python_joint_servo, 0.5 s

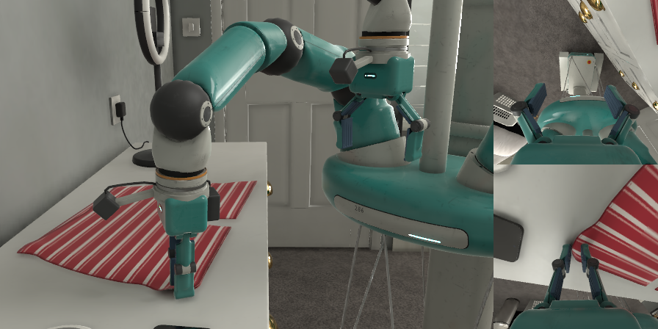R joints -15 74 43 -25 71 47, 642 -61 817, 0 -8 -100, -39 -92 8, 17. L joints -28 21 115 -21 56 42, 393 71 972, 0 0 -100, 0 -100 0, 96. Torso joints 512. Camera 951 409 1127, -65 -71 -26, -73 68 -1
right.servo_j([-0.256, 1.283, 0.758, -0.442, 1.247, 0.826])
right.gripper.move(0.017)
left.servo_j([-0.490, 0.368, 2.003, -0.373, 0.974, 0.732])
left.gripper.move(0.096)
torso.move(0.512)

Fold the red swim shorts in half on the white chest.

right.servo_j([-0.244, 1.257, 0.820, -0.452, 1.212, 0.833])
right.gripper.move(0.006)
left.servo_j([-0.490, 0.370, 2.000, -0.373, 0.976, 0.731])
